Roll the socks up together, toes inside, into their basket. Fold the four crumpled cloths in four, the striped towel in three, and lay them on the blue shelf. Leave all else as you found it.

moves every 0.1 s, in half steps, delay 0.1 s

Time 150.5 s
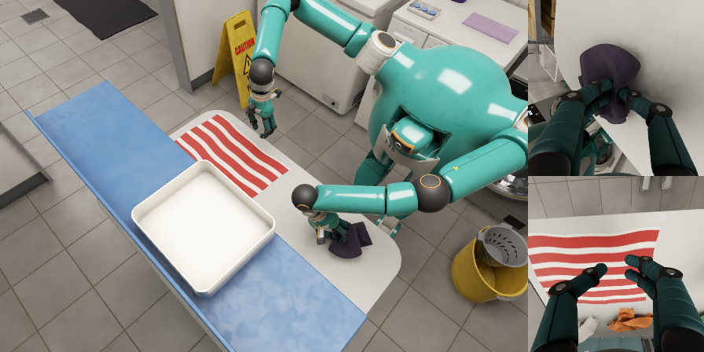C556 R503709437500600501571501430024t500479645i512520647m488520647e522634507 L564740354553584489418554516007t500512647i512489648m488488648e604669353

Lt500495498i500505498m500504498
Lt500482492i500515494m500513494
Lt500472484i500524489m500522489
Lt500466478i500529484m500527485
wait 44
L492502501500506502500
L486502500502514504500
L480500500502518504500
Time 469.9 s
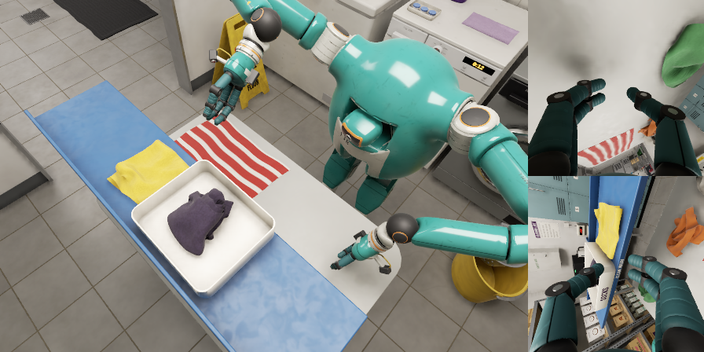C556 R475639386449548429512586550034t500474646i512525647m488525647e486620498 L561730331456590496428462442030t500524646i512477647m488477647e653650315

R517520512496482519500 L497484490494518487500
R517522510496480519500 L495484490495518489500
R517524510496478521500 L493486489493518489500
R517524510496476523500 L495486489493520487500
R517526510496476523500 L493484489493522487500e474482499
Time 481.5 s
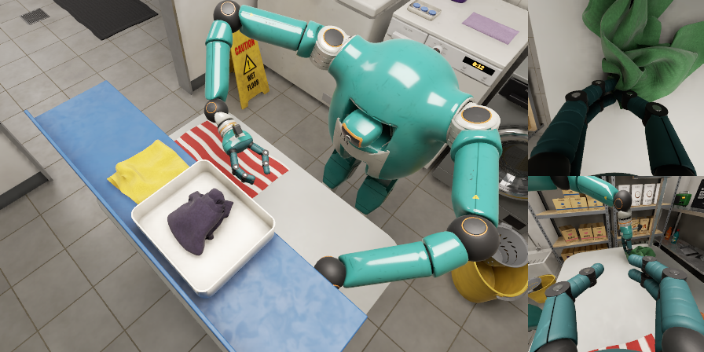C556 R501693382555522419417500444034t500474646i512525647m488525647e477645495 L537737301491599489428501570000t500506646i512494648m488494646e611655319

L504464520
L504462522502500500500t500483491
L505460524
L506458521
L507456523502500502500
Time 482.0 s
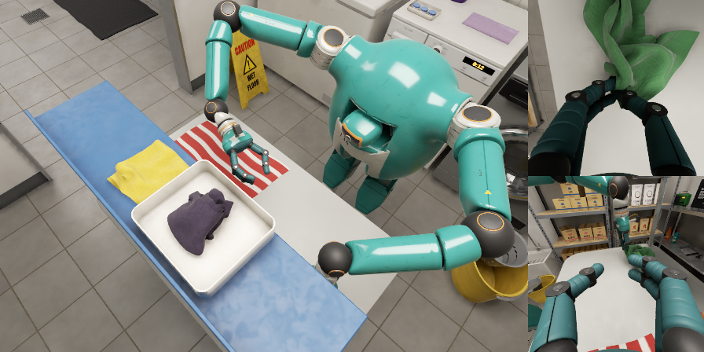C556 R501693382555522419417500444034t500474646i512525647m488525647e477645495 L538727306491599490428501570000t500506646i512494648m488493646e614649318

L505454528
L505450530502500502500
L505448532
L506448534502500502500e513466505
L504446538
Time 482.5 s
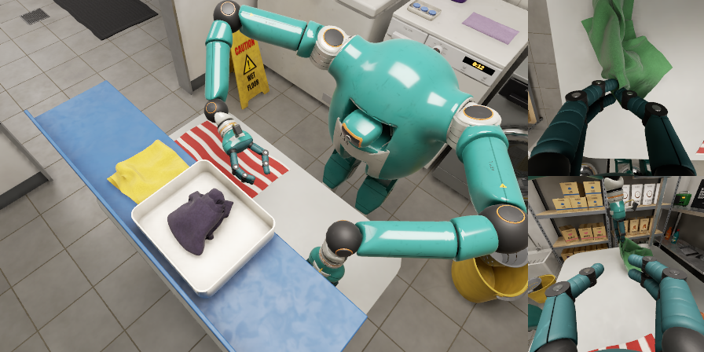C556 R501693382555522419417500444034t500474646i512525647m488525647e477645495 L540714314490599491428499570000t500506646i512494648m488493646e619641318

L504444538502500502500
L504442538504500502500
L502440536
L500440534502502502500
L498440532502502502500
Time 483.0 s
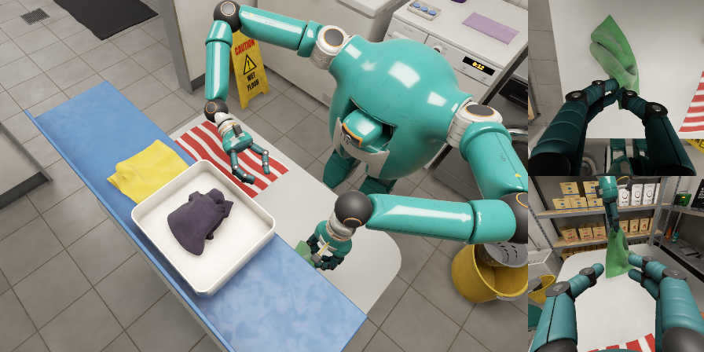C556 R501693382555522419417500444034t500474646i512525647m488525647e477645495 L541698324488599493428496569000t500506646i512494648m488493646e621633320

L495438531502500502500
L491438527502500502500
L488438523502500504500e493472513
L486440520502500504500e494470515
L486440520502500504500
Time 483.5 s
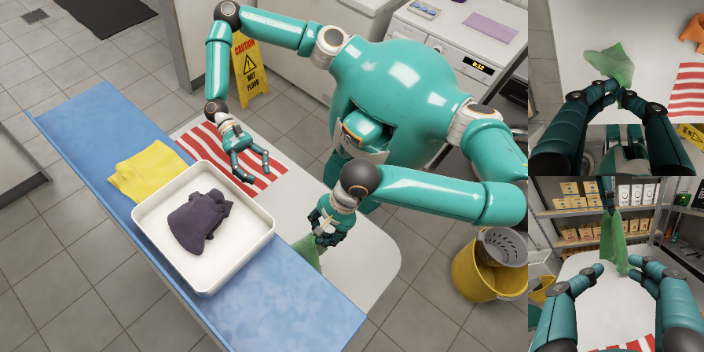C556 R501693382555522419417500444034t500474646i512525647m488525647e477645495 L539682331485599495429493570000t500506646i512494648m488493646e621626322

L486442520502502504500
L488446517500502504500
L488444515500500504500
L488446515500500504500
L487450513500500504500
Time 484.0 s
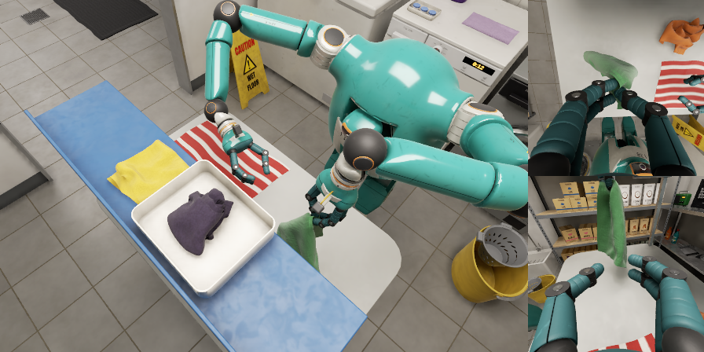C556 R501693382555522419417500444034t500474646i512525647m488525647e477645495 L535666336481598497430489570000t500506646i512494648m488493646e618620326

L489454513
L489456509502500502500
L489460507502502504500
L489462505
L486464504502500502500
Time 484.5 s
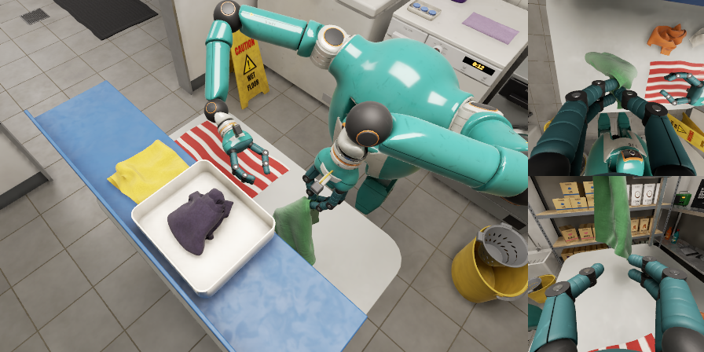C556 R501693382555522419417500444034t500474646i512525647m488525647e477645495 L532653339478598498430486570000t500506646i512494648m488493646e615615329

L484466500502500502500
L484466498
L486468498500500502500
L486472498502500504500
L492482497
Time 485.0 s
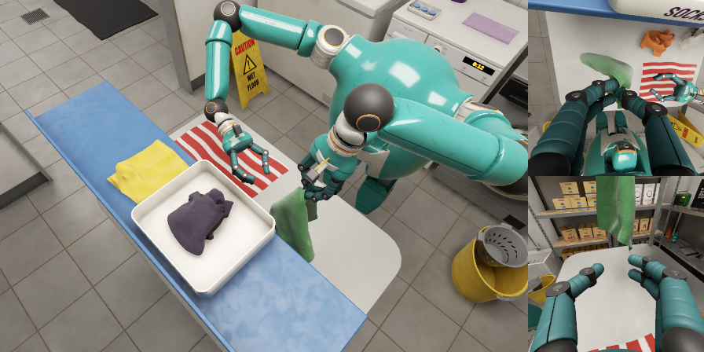C556 R501693382555522419417500444034t500474646i512525647m488525647e477645495 L528644339477597499431484570000t500506646i512494648m488493646e611612333

hold
hold
hold
hold
hold
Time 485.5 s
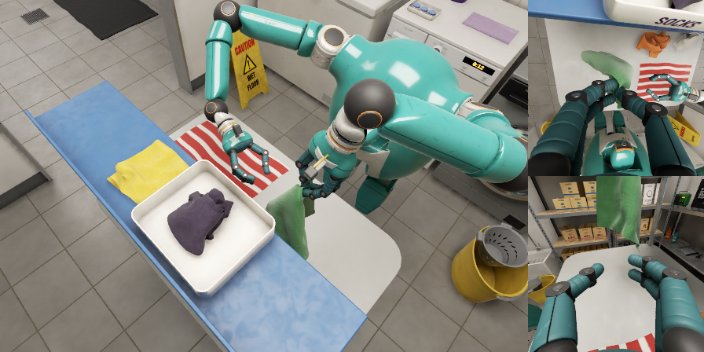C556 R501693382555522419417500444034t500474646i512525647m488525647e477645495 L527642339476597500431483570000t500506646i512494648m488493646e610612334

hold
hold
hold
hold
hold
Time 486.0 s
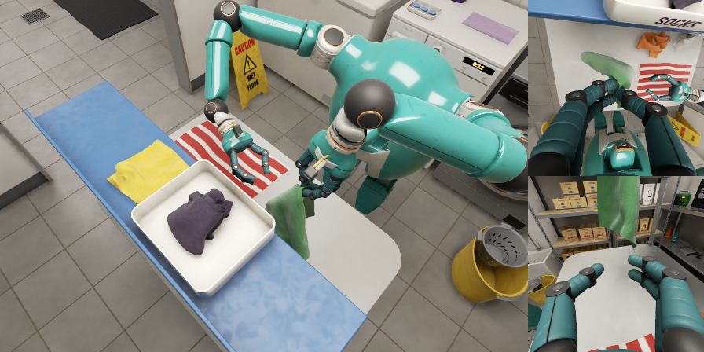C556 R501693382555522419417500444034t500474646i512525647m488525647e477645495 L527642339476597500431483570000t500506646i512494648m488493646e610612334

hold
hold
hold
hold
hold
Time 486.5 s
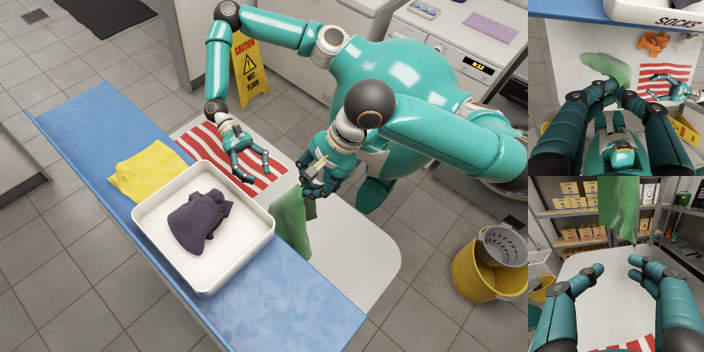C556 R501693382555522419417500444034t500474646i512525647m488525647e477645495 L527642339476597500431483570000t500506646i512494648m488493646e610612334

hold
hold
hold
hold
hold
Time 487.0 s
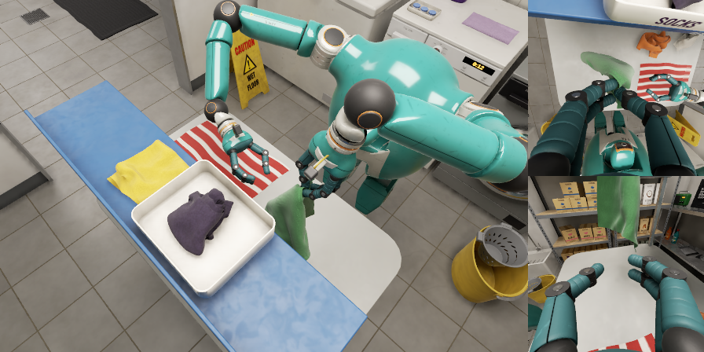C556 R501693382555522419417500444034t500474646i512525647m488525647e477645495 L527642339476597500431483570000t500506646i512494648m488493646e610612334

hold
hold
hold
hold
hold
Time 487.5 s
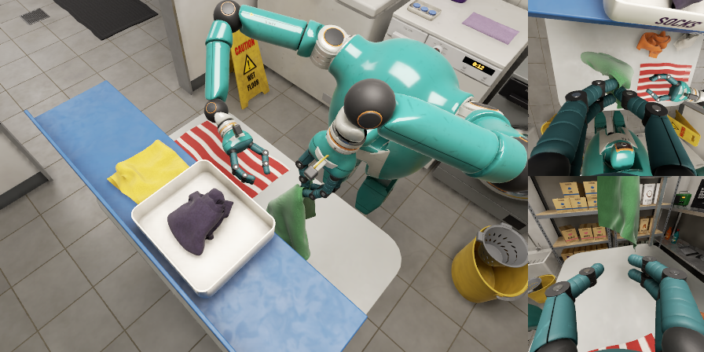C556 R501693382555522419417500444034t500474646i512525647m488525647e477645495 L527642339476597500431483570000t500506646i512494648m488493646e610612334

hold
hold
hold
hold
hold
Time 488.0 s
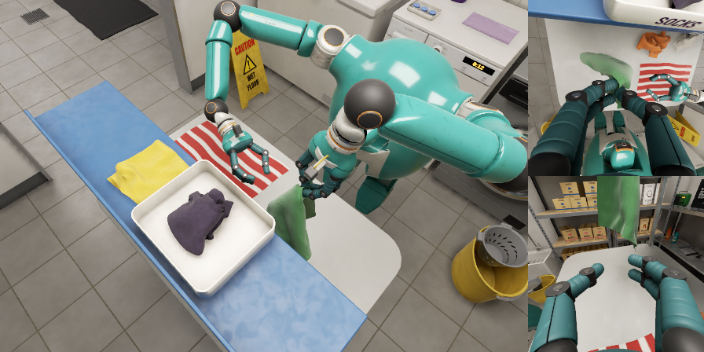C556 R501693382555522419417500444034t500474646i512525647m488525647e477645495 L527642339476597500431483570000t500506646i512494648m488493646e610612334

hold
hold
hold
hold
hold
hold
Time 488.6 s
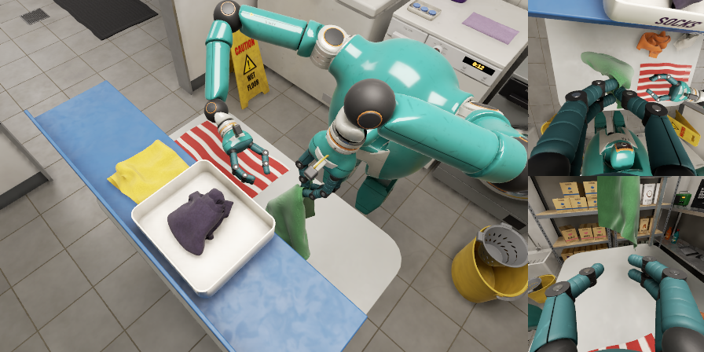C556 R501693382555522419417500444034t500474646i512525647m488525647e477645495 L527642339476597500431483570000t500506646i512494648m488493646e610612334

hold
hold
hold
R502498498 L500500500500494500500
R502498496 L500500500502490500500
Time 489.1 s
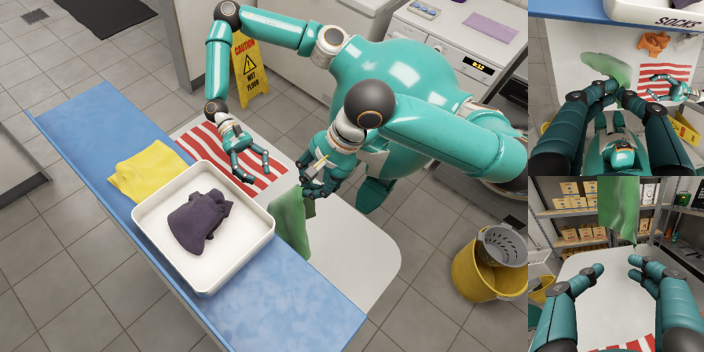C556 R501693382555522419417500444034t500474646i512525647m488525647e477645495 L527642339476597500431483570000t500506646i512494648m488493646e610612334

R502498496e499492494 L500500500504488500500
R502498496e501486494 L502500500504486500500e502490502
Re501488494 L502500498504486500500
R502496498 L502494500504486502500
R502502498 L502504500504484500500
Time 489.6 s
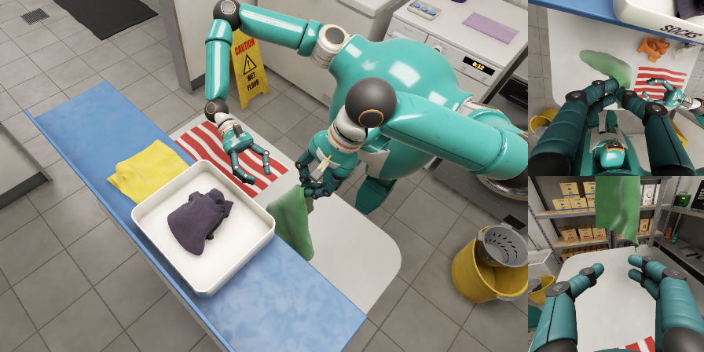C556 R502692381555522419417500444034t500474646i512525647m488525647e477643493 L527641339476597500423481560000t500506646i512494648m488493646e611610335

R500498496 L500500500504484500500
R502496496 L500498500504484500500
R502498496 L502500500504484500500
R504498496 L502500500504482500500
R502498496 L502500500504480500500
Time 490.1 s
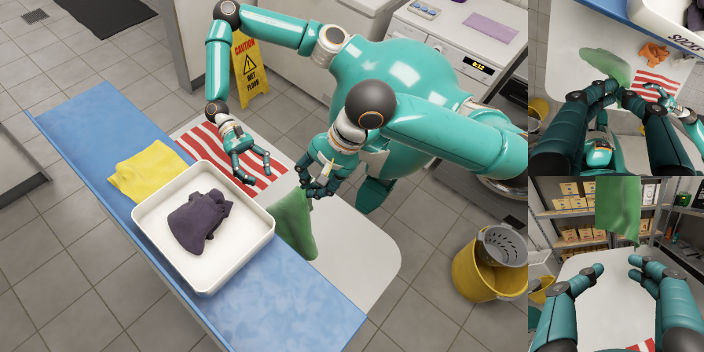C556 R502692380555522419417500444034t500474646i512525647m488525647e477643492 L527642339476597500414479547000t500506646i512494648m488493646e611610335

R502498496e499494494 L502500500506480501500
R501496494e499492494 L502500500506480501500
R503496494e499496494 L502500498506478499500
R504496496 L502496500504478500500
R504498496 L502498500506478499500
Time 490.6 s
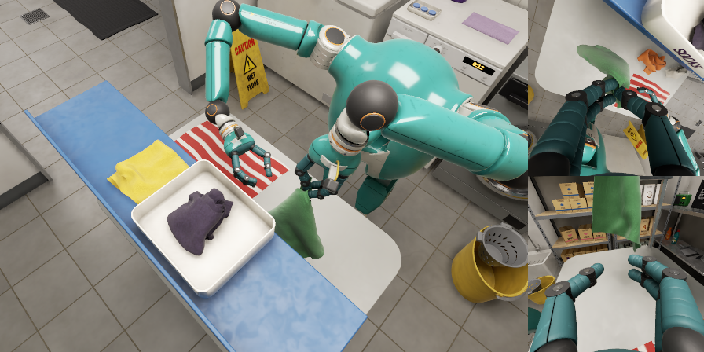C556 R503691379555522419417500444034t500474646i512525647m488525647e477642491 L528642339476597501407477528000t500505646i512494648m488493646e611610334

R503498494 L502502500506476499500
R501496494e501488492 L502502498506474499500
R501496494e501488492 L502500500506474499500
R503498494e501490490 L504498500508474501500
R503498494e500498496 L504500500508474501500
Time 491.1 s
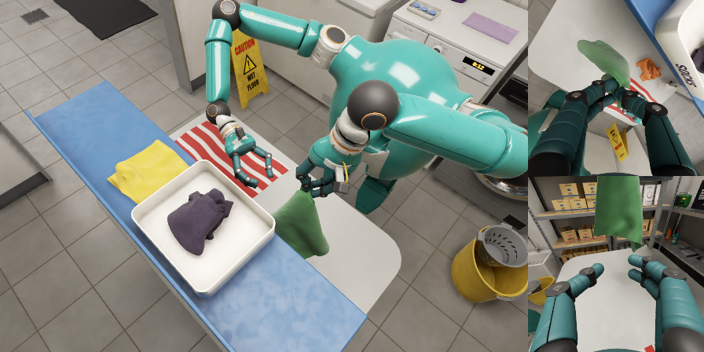C556 R504690377555522419417500444034t500474646i512525647m488525647e477640489 L528642339477597501403477505000t500505646i512494648m488493646e612609335

R503496494e500498498 L502500500506474499500
R501498494 L500502500506474499500
R503496494 L502498502506474499500
R503498494 L504500500506474499500
R503496494 L502500500506474499500
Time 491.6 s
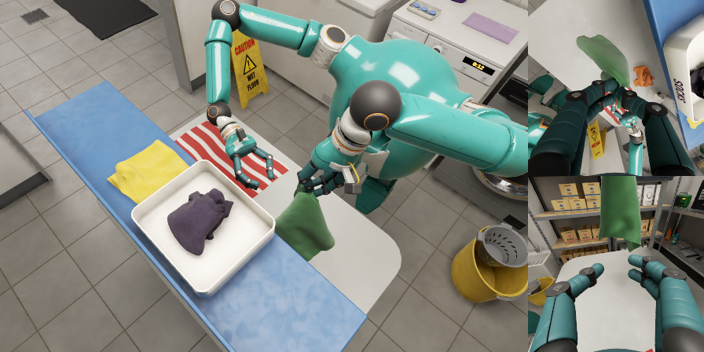C556 R504690376555522419417500444034t500474646i512525647m488525647e476640487 L529642339476597501405477479000t500505646i512494648m488493646e613609335

R503496494 L502500500508474499500e509492505
R503496494 L502500500506474501500
R504496496 L502500500506474501500
R502498496 L502502500506476499500
R501498494 L502498498506476499500
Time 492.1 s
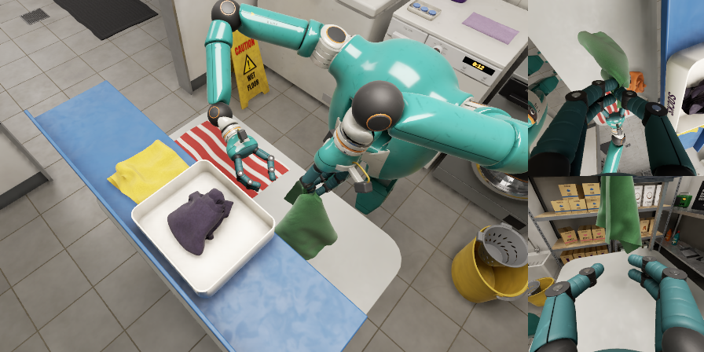C556 R505689374555522419417500444034t500474646i512525647m488525647e476640486 L530642339476597501413479455000t500505646i512494648m488493646e615607336

R501498494 L502498498506476499500
R503496494 L502500500506476499500
R503496494 L502500500506478499500
R504498496 L502500500504480500500
R502498496 L502500500504480500500
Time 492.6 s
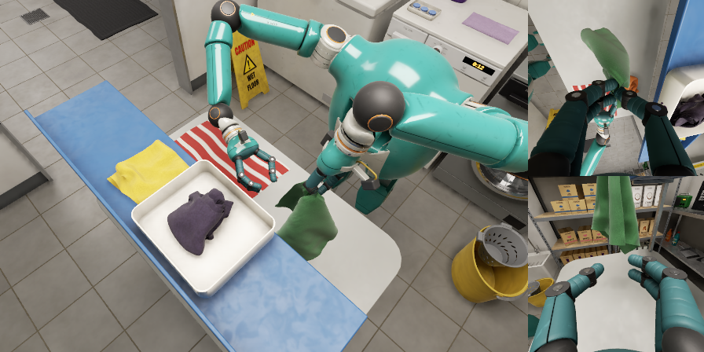C556 R506688373555522419417500444034t500474646i512525647m488525647e476639485 L530642338477597501423482438000t500505646i512494648m488493646e615606336

R502498496 L502500500504480500500
R502498496 L502500500504482500500
R502498496 L502500500504484500500
R502498496 L500500500504484502500
R502498498 L500500500504484502500
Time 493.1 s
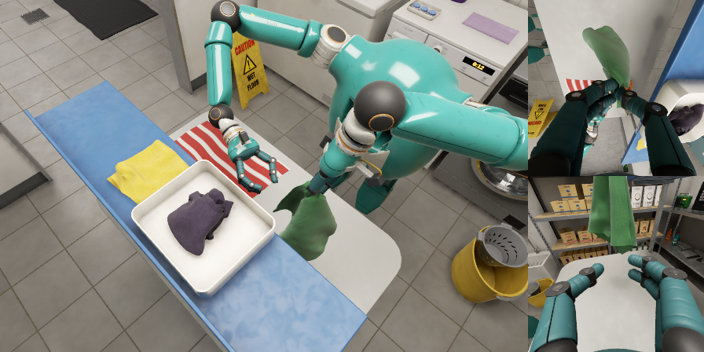C556 R506688371555522419417500444034t500474646i512525647m488525647e476639484 L531642338476597501436485424000t500505646i512494648m488493646e616605336

R502498498 L502500500504484500500
R502498496 L502500500504486500500
R502498496 L500500500504486500500
L500500500504486500500
R502500498 L502500500504486500500
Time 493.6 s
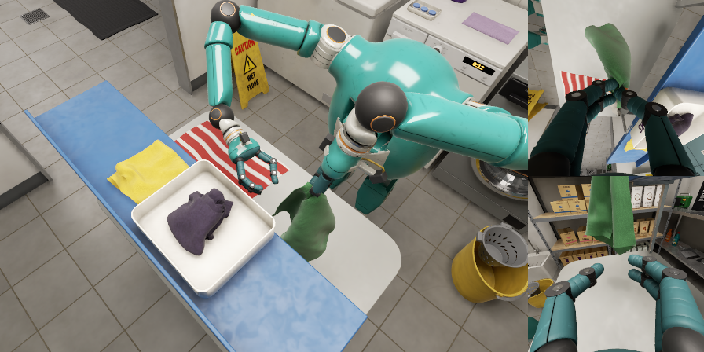C556 R507687370555522419417500444034t500474646i512525647m488525647e476639483 L531642338476597501448488415000t500505646i512494648m488494646e616605336

R502500498 L502500500502488500500
R502500498
L500500500500498500500
hold
R500500500
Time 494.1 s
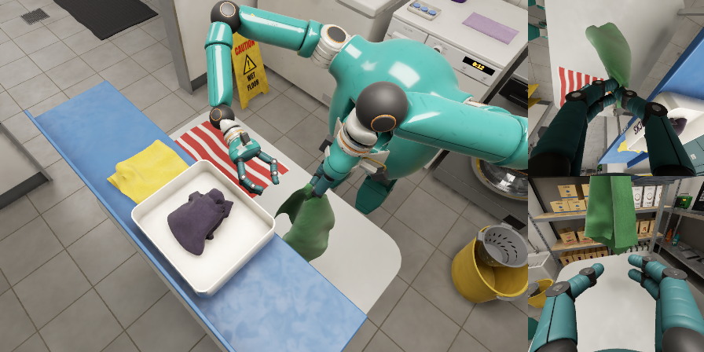C556 R507687370555522419417500444034t500474646i512525647m488525647e476639483 L531642338476597501454490412000t500505646i512494648m488494646e617605337

hold
hold
hold
hold
hold
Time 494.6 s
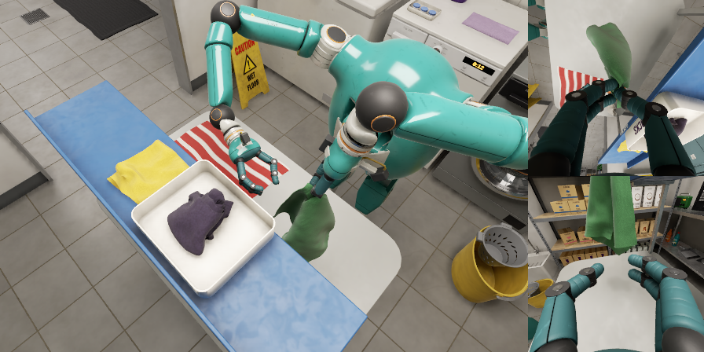C556 R507687370555522419417500444034t500474646i512525647m488525647e476639483 L531642338476597501454490412000t500505646i512494648m488494646e617605337

hold
hold
hold
hold
hold
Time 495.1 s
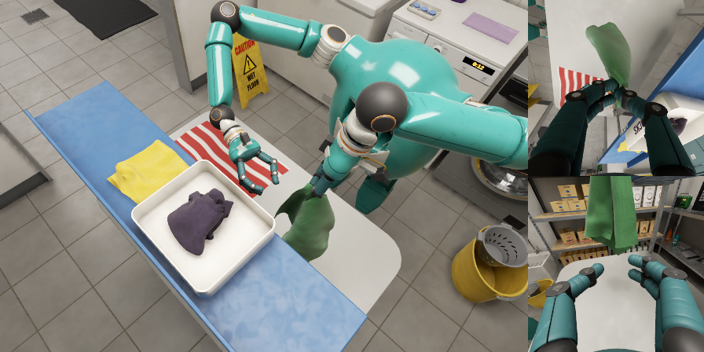C556 R507687370555522419417500444034t500474646i512525647m488525647e476639483 L531642338476597501454490412000t500505646i512494648m488494646e617605337

L500498502498500496500
L498498502493500491500
L498500502491500489500
L498500500491500487500
L500500500490500485500
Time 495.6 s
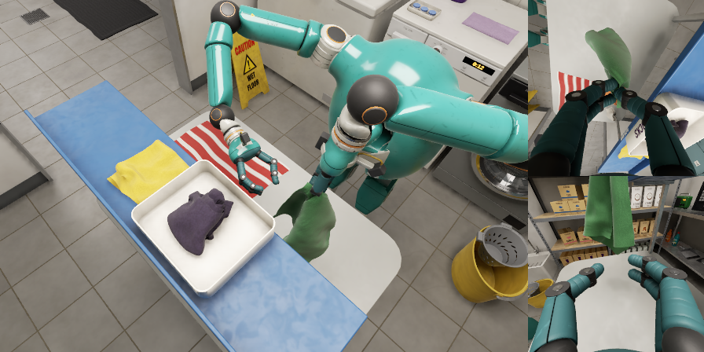C556 R507687370555522419417500444034t500474646i512525647m488525647e476639483 L531642338482598496453488412000t500505646i512494648m488494646e614604339

L500500500488500483500
L498500500486500483500
L498500502486500481500
L498500502486500479500
L498500500484500482500
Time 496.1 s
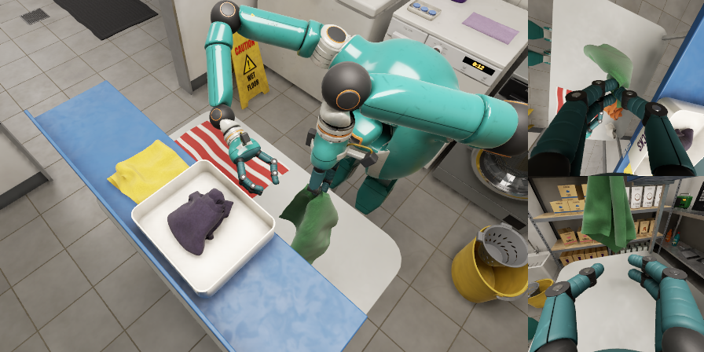C556 R507687370555522419417500444034t500474646i512525647m488525647e476639483 L531642338499599485451486414000t500505646i512494648m488494646e605602345

L498500500484500482500
L500500500486500483500
L500500502488500485500
L500500502491500487500
L498502500491500487500e479496528
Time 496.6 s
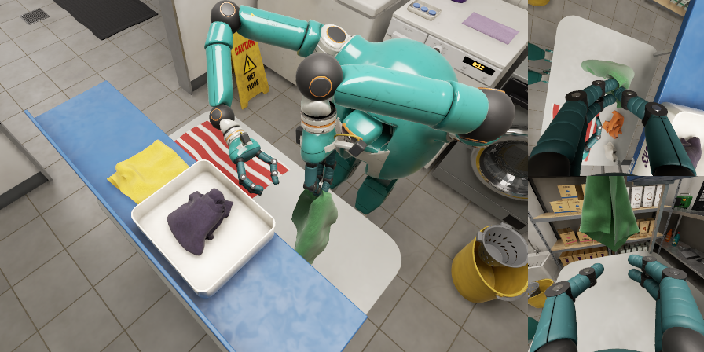C556 R507687370555522419417500444034t500474646i512525647m488525647e476639483 L531642338514595472448483416000t500505646i512494648m488494646e597602352

L498502500493500489500
hold
hold
hold
hold
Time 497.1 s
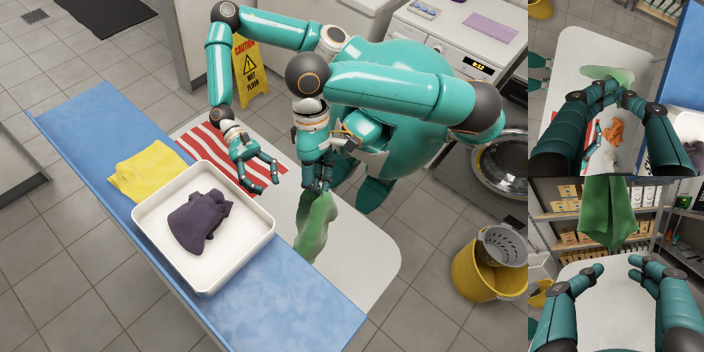C556 R507687370555522419417500444034t500474646i512525647m488525647e476639483 L531642338519593468447483417000t500505646i512494648m488494646e593601357

L500500500
hold
hold
hold
hold
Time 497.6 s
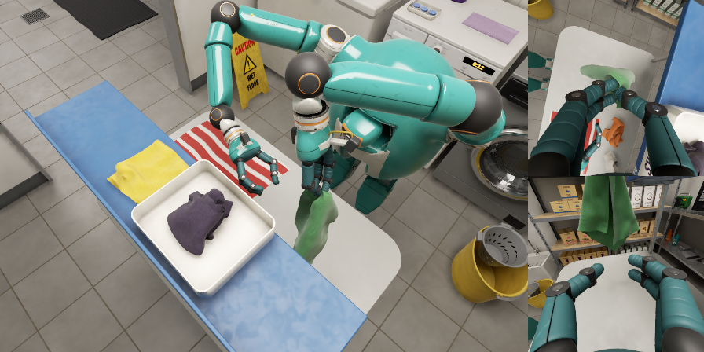C556 R507687370555522419417500444034t500474646i512525647m488525647e476639483 L531642338519593468447483417000t500505646i512494648m488494646e593601356

hold
hold
hold
hold
hold
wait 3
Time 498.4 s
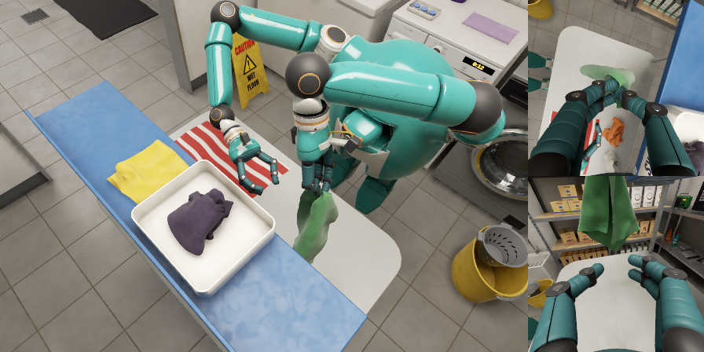C556 R507687370555522419417500444034t500474646i512525647m488525647e476639483 L531642338519593468447483417000t500505646i512494648m488494646e593601356

hold
R507500493498504500500t500502500i500499500m500499500
R517500486496508498500t500509497i500493498m500494498
R522502481496510496500t500504500i500496500m500496500
R522502479496512496500t500509497i500493498m500493498
R526502477494514497500t500516494i500487496m500487496
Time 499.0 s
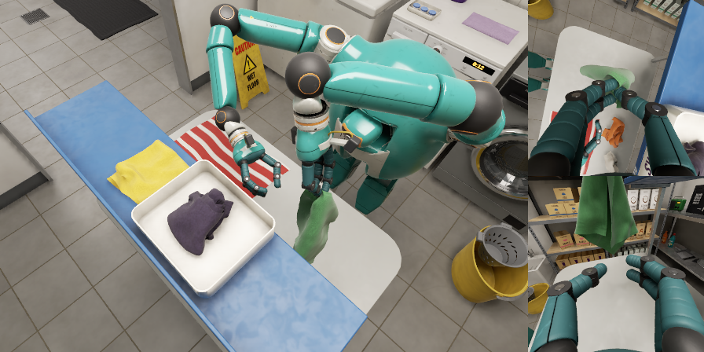C556 R510687367551519416415500448024t500480644i512521646m488522646e475642483 L531642338519593468447483417000t500505646i512494648m488494646e593601356

R527502475494514497500t500502500i500498500m500498500
R525502475494514497500t500493503i500504502m500503502
R525502475494514497500t500489504
R528504477494512497500
R526502477494512497500
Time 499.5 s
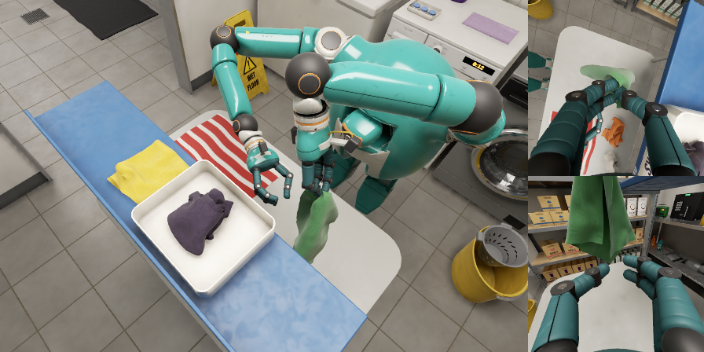C556 R517687360540514409409499459021t500481645i512519646m488519646e474662483 L531642338519593468447483417000t500505646i512494648m488494646e593601356

R522500478494516497500
R515500474494514497500
R517500468496508496500
R518500464498504498500
R516504464
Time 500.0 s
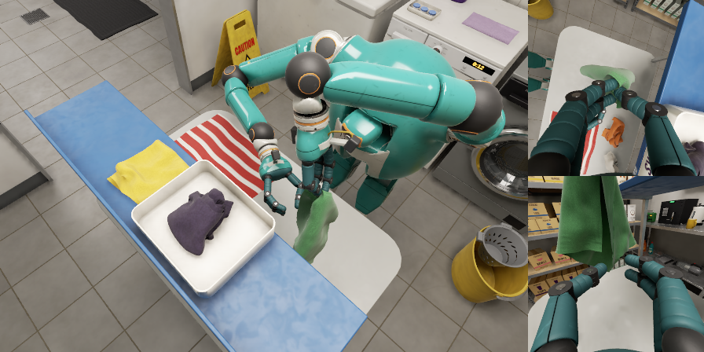C556 R522688353531508405405500469024t500479645i512520647m488520647e481694478 L531642338519593468447483417000t500505646i512494648m488494646e593601356

R510504467
R507502469
R505502471
R505502475
R504502483
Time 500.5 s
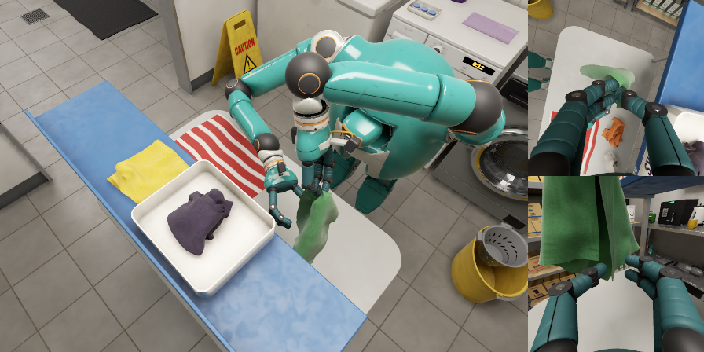C556 R525688344530508405405500470024t500479645i512520647m488520647e483698468 L531642338519593468447483417000t500505646i512494648m488494646e593601356

hold
hold
hold
Rt500504500i500495500m500495500
hold
Rt500504500i500494500m500495500
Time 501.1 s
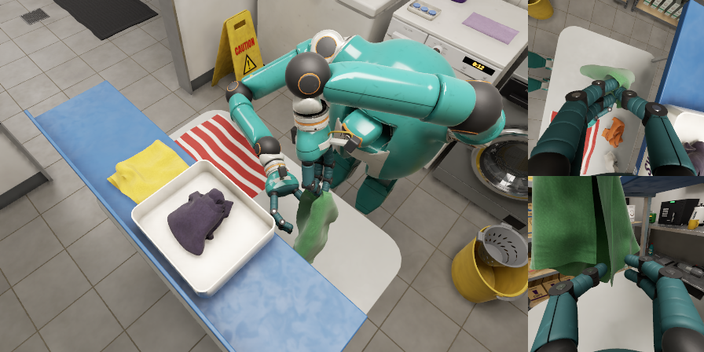C556 R525689342530508405405500470021t500480645i512519647m488518647e484699466 L531642338519593468447483417000t500505646i512494648m488494646e593601356

Rt500504500i500494500m500495500
Rt500504500i500494500m500495500
Rt500504500i500494500m500495500
Rt500504501i500494500m500495500
Rt500504501i500494500m500495500
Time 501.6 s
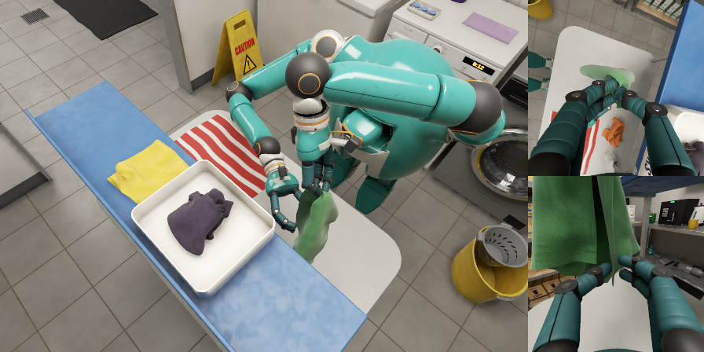C556 R525689342530508405405500470007t500486645i512510647m488511647e484699466 L531642338519593468447483417000t500505646i512494648m488494646e593601356

Rt500505500i500494500m500494500
Rt500506500
Rt500504499i500497499m500497499
Rt500516492i500488494m500488494
Rt500526484i500478488m500479489
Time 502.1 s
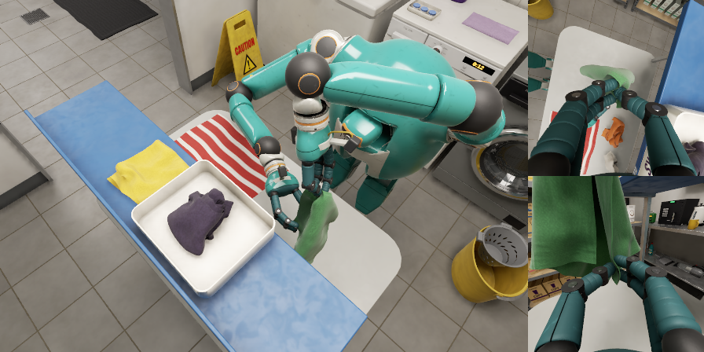C556 R525689342530508405405500470000t500492646i512505647m488506647e484699466 L531642338519593468447483417000t500505646i512494648m488494646e593601356

Rt500530479i500475485m500475486
Rt500529481m500477487
hold
hold
R498500502 L500502500
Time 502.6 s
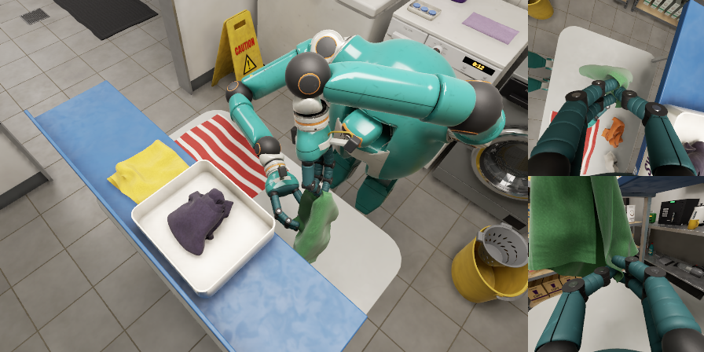C556 R525689342530508405405500470000t500495644i512502646m488502645e484699466 L531642338519593468447483417000t500505646i512494648m488494646e593601356

R491496511507498505500 L504510496505502506500
R482492520511496509500 L507520493509502511500
R481488524513496511500 L511524493512500515500
R481490524515496512500 L511526493512500515500
R481488526515496512500 L509524493512502517500
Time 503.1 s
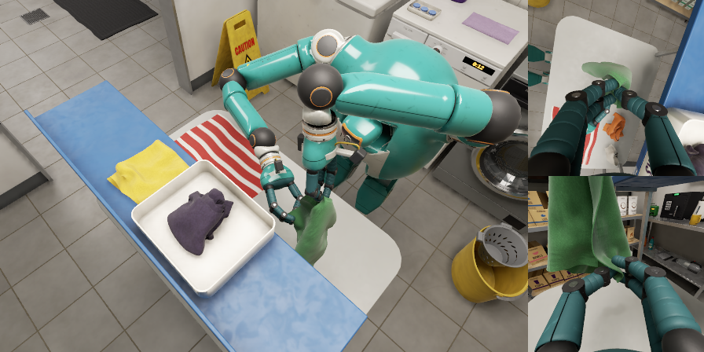C556 R522687346532517407406497467000t500495644i512502646m488502645e479688469 L533646337512596475448484416000t500505646i512494648m488494646e598601351

R479486526515496512500 L507526493512502517500
R479486526518496514500 L510530495514502517500
R477484527520496514500 L510530495516502518500
R477482527520496514500e494418517 L509532493516502518500
R479480524520494516500 L507532493516502520500
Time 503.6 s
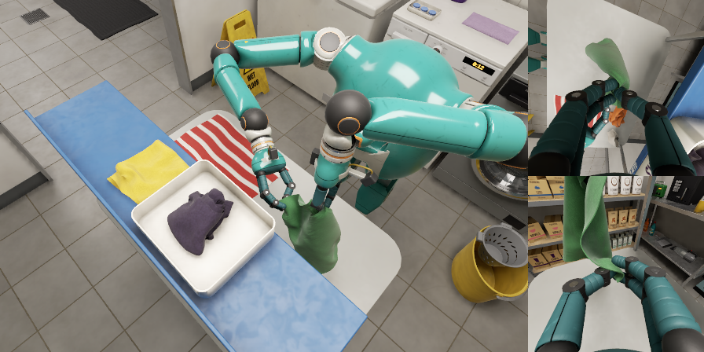C556 R516684354531536412407491463000t500495644i512502646m488501645e474666475 L535654336495599487449486415000t500505646i512494648m488494646e610604340

R480478522522494518500 L506534495519502522500
R482478520524494517500 L506536495519502522500e551522466
R486474518524494517500 L506536497519502524500
R487472513522494518500 L504534500519502528500
R487472511522494516500 L502540500519500528500
